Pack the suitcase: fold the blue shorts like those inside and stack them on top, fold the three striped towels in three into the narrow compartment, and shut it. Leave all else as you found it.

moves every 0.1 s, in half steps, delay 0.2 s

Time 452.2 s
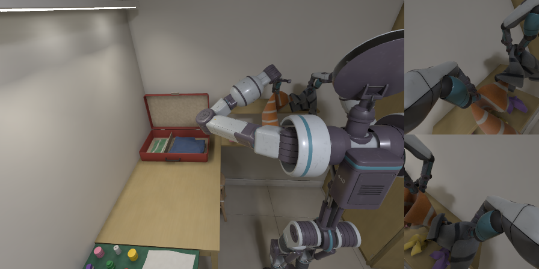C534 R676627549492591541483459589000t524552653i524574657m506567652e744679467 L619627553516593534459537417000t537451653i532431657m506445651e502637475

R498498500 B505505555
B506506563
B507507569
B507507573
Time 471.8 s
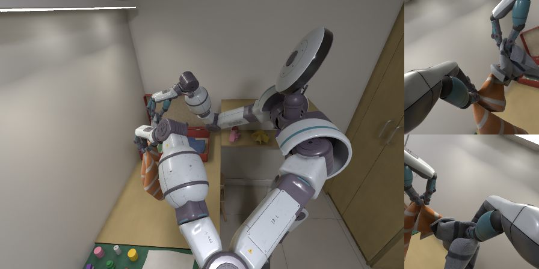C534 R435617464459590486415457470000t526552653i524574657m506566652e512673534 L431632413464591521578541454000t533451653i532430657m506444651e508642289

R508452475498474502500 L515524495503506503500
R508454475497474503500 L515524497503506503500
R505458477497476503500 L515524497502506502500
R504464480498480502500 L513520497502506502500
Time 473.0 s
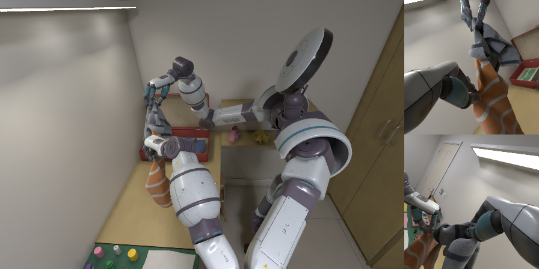C534 R439599453463588470432453443000t527553653i524574657m506565652e504663529 L437641412461588527572547449000t533451653i532430657m506444651e517647283

R502498500 L500498500
R502496502
hold
hold
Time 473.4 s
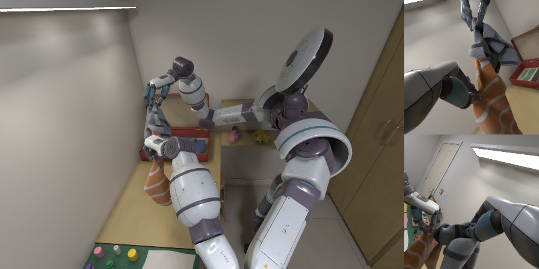C534 R439599453463588470432453443000t527553653i524574657m506565652e504663530 L437641411461588527572547449000t533451653i532430657m506444651e517647283

hold
hold
hold
hold
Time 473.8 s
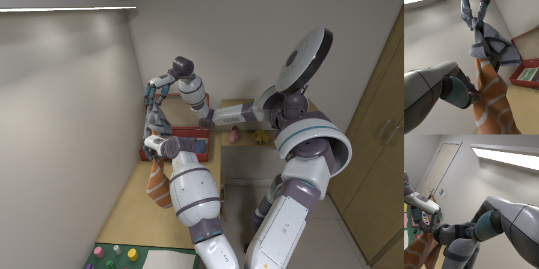C534 R439599454463588470432453444000t527553653i524574657m506565652e504663530 L437641412461588527572547449000t533451653i532430657m506444651e517647283

hold
Lt491478491i497524491m500499500
Lt490496497i498506497m499486503
Lt488520501i498485499m499472504
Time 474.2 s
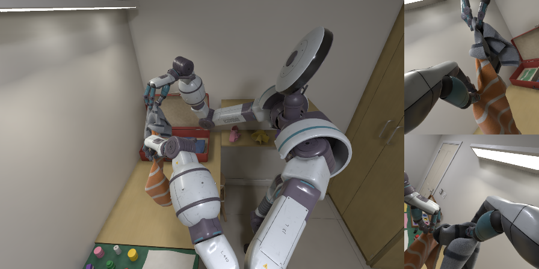C534 R439599454463588470432453444000t527553653i524574657m506565652e504663530 L437641412461588527572547449000t533451653i532430657m506444651e517647283

Lt489526501i497476498m500468503
Lt493530500i498472497m501477500
Lt498516499i499483498m500484499
Lt499506499i499494499
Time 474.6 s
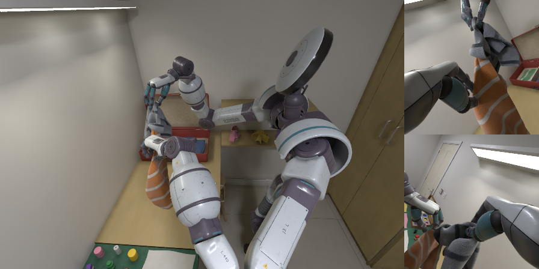C534 R439599453463588470432453444000t527553653i524574657m506565652e504663530 L437641411461588527572547449036t523470654i531414656m506415655e517647283

hold
Li500501501
Lt500499500
hold
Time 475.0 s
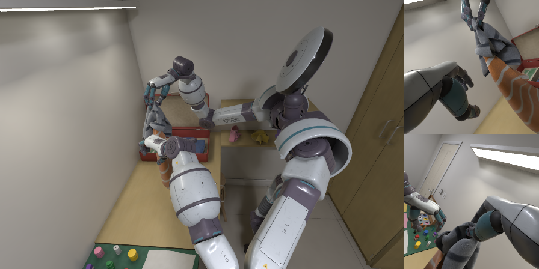C534 R439599454463588470432453444000t527553653i524574657m506565652e504663530 L437641412461588527572547449057t521481653i530403654m506404654e517647283

hold
hold
hold
hold
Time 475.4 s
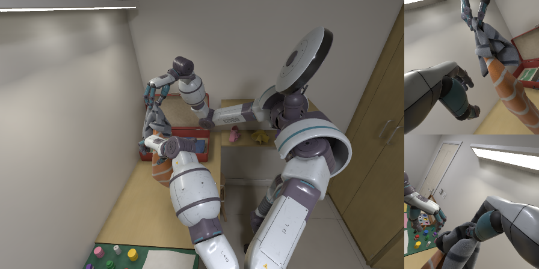C534 R439599454463588470432453444000t527553653i524574657m506565652e504663530 L437641411461588527572547449056t521480653i530404655m506403654e517647283

hold
R502500498500496500500 L501500496
R508500494500490500500 L500500490
R515500489500484500500 L502500480
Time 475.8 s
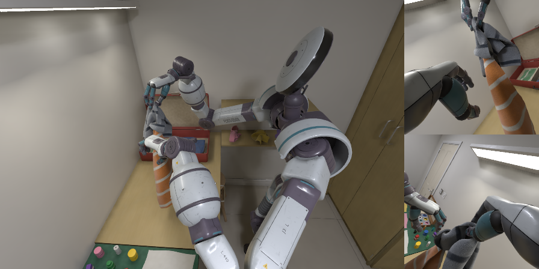C534 R439599453464588470433453443000t527553653i524574657m506565652e504663530 L437641411461588527572547449056t521480653i530404655m506403654e517647283

R524498483500478500500 L503500470
R529498480500472500500 L502500464
R531498478500468498500e492506480 L503502460
R531500478500466498500 L503504458
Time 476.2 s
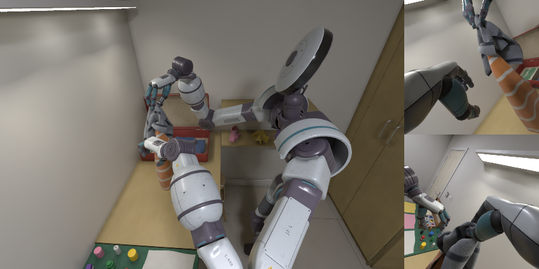C534 R443599451468588465441453435000t527553653i524574657m506565652e504664528 L438641406461588527572547449056t521480653i530404655m506403654e522645278

R530500476498464498500 L501502459
R530502476500464498500 L501500459e538476469
R530502476500466500500 L501502457
R532498476500466500500 L503500458
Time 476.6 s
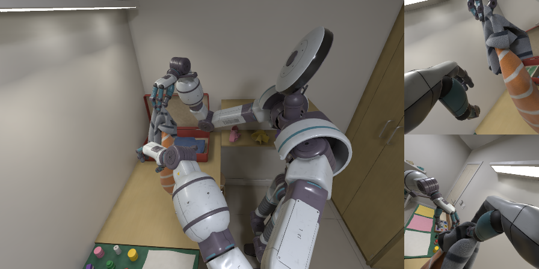C534 R450599445478588458460453422000t527553653i524574657m506565651e502665523 L438642397461588527572547449056t521480653i530404655m506403654e531642272

R532500476500466498500 L503502458
R532500474500464498500 L503502458
R530500474500464498500 L501504457
R530500478500468498500 L500502461
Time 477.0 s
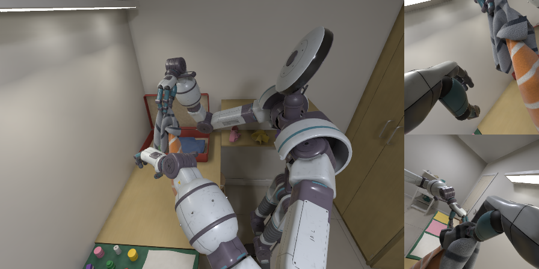C534 R458599440489588454481453414000t527553653i524574657m506565651e499665518 L439642388461588527572547449056t521480653i530404655m506403654e539637266

R527498479500472498500e493488496 L502500466
R522500482500476498500e495484511 L502500472
R517500489500482498500e495488503 L502500480
R510500494500488500500 L501502488
